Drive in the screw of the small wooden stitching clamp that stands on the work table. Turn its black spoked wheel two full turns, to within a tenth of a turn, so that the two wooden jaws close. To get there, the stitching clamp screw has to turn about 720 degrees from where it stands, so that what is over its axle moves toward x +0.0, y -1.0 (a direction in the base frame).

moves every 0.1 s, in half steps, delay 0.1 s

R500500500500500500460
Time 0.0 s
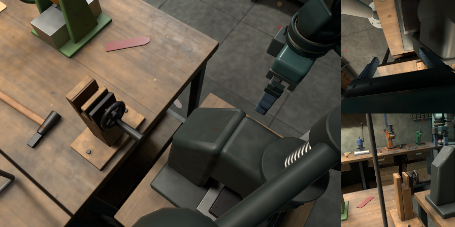C564 R550609315500600500439500421110

R491500504498488504460
R476500512494468506460
R457498522492444511500
R438498531491422518500
R429498535491408525500
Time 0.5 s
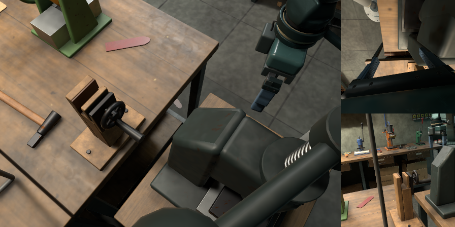C564 R544609318495600495465493406110

R428498534494406528500
R426498533498406530500
R425500530500408534460
R423502525503410538476
R422506520506410540500
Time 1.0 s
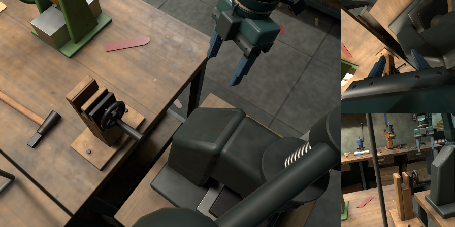C564 R522609327477595477559495419070

R420512510512412542500
R420516501512414545500
R421520490515414549500
R423524482518416552500
R428526473519420553500
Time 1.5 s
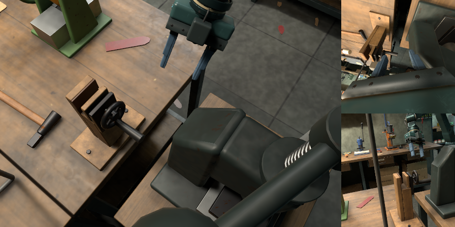C564 R501614326462585464593535487058

R432528471521424554500
R437530469526428554500
R442534465528430558500
R449538464523442551500
R460542465514464533500
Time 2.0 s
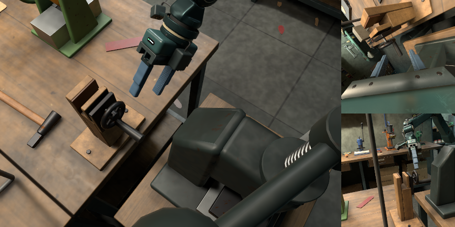C564 R484622317451573452553569550058

R471538469509482518500
R481528476
R490518485
R495508493
R497504496
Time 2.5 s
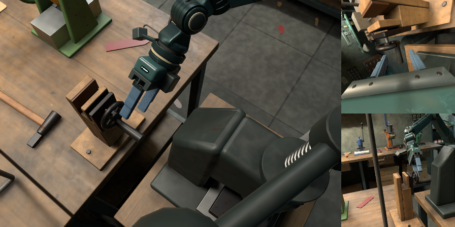C564 R479629312449570451543571556058

hold
hold
hold
R501512485
R499526468500502500500
R489540456
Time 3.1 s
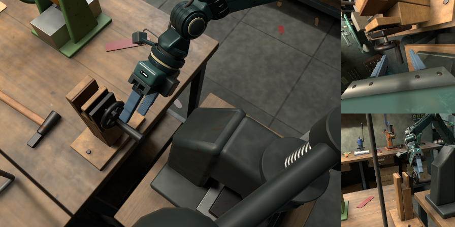C564 R479632308449570451543571556058

R481546454500502500500
R478542461500502500500
R481532472
R490516488
R497506496
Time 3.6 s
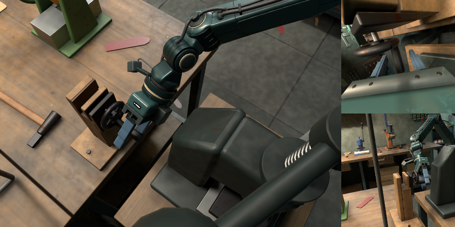C564 R475641300448570452544571555058

hold
R500500500
R500500500500500500464
R497504496
R495508493
R492506489
R489502487
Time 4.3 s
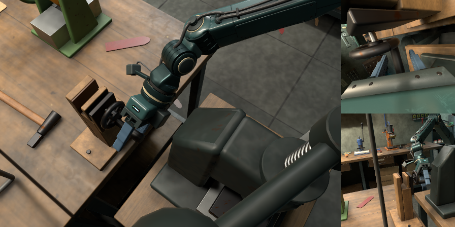C564 R474642299448570452544571555052

R483494480
R478482473
R478468473
R483458477
R488456485
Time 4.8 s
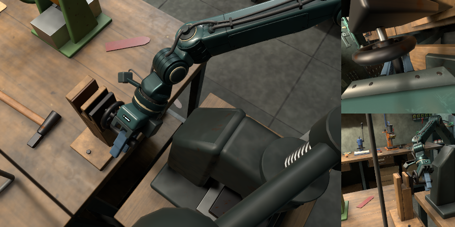C564 R469639293448570451544571555023

R492464489
R497470496
R503478504
R511482513
R517482523
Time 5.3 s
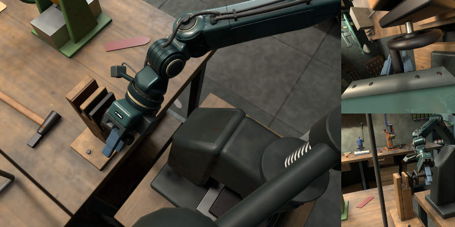C564 R469632293448570451544571555023

R524480528
R524482531
R526484532
R526490532
R526502532
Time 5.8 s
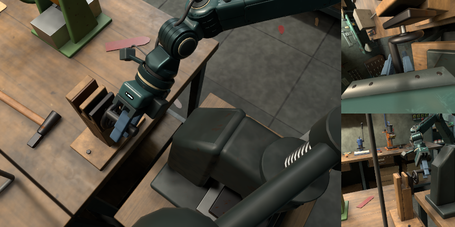C564 R474626299448570452544571555023

R524516531
R522530527
R519542524
R514544516
R510538512
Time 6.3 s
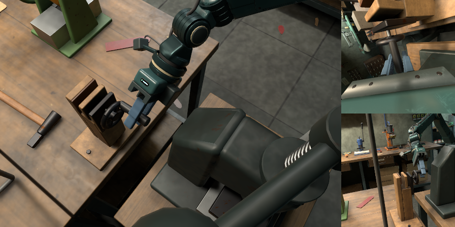C564 R480630306448570451544571555023

R503532504
R497524496
R489520487
R482520479
R476522472
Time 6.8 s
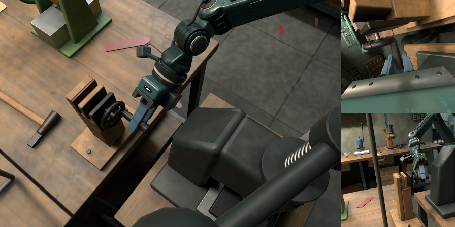C564 R479637306448570451544571555022

R477522467
R475520466
R474514468
R474500468
R476486472
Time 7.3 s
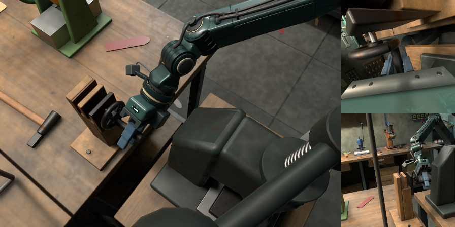C564 R473642298448570452544571555023

R478470473
R483460477
R486458484
R491464491
R499472497
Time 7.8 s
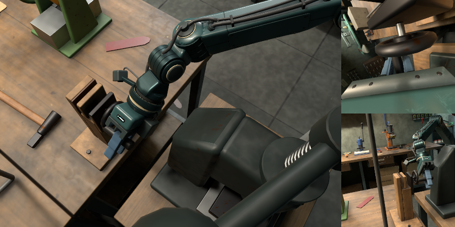C564 R468636292448570452544571555023

R504478505
R511480513
R518482521
R524480528
R526478532
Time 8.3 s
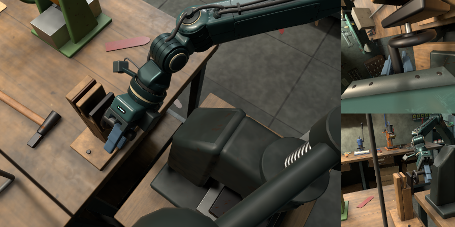C564 R470630294448570451543571555022

R525482534
R526488532
R526502532
R524514531
R520530526
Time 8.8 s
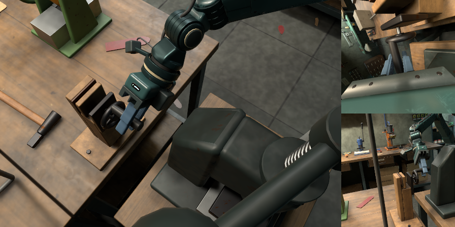C564 R477626303448570451544571555023

R517542523
R514542516
R510536512
R503530504
R497524496
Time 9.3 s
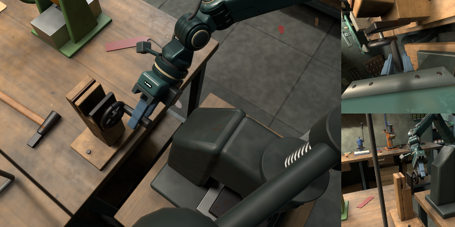C564 R481635307448570451544571555023

R490520485
R483520477
R478522473
R477522470
R478518473
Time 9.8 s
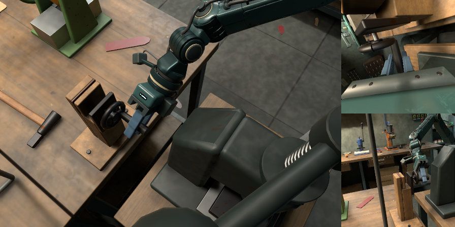C564 R477640303448570452544571555023

R483510477
R489504487
hold
hold
R500498500
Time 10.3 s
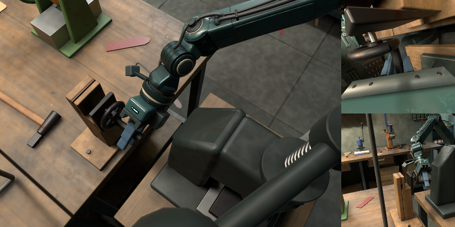C564 R474642299448570452544571555023

R500498500500500500540
R502498501500500500540
R501500503500500500540
R503498504500500500540
R505496507500500500540
R512482515500500500540
R522468527500500500540
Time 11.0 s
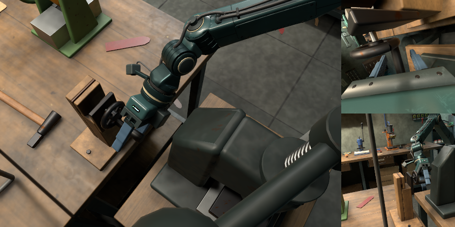C564 R475641300448570451544571555063

R532446542500500500540
R541436551501500498540
R543432555501500498531
R537440549
R523462530
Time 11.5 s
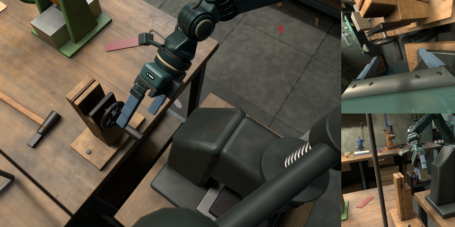C564 R484626312448570452544571556110

hold
hold
hold
hold
hold
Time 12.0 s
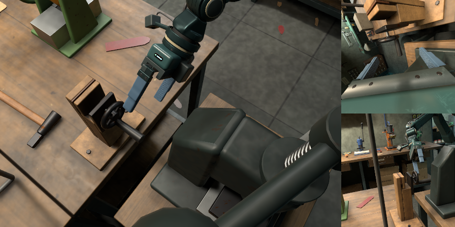C564 R486623315448571452544570556110

hold
hold
hold
hold
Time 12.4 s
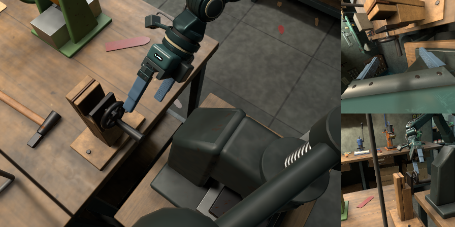C564 R486623314448571452544570556110

hold
hold
hold
hold
hold
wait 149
done
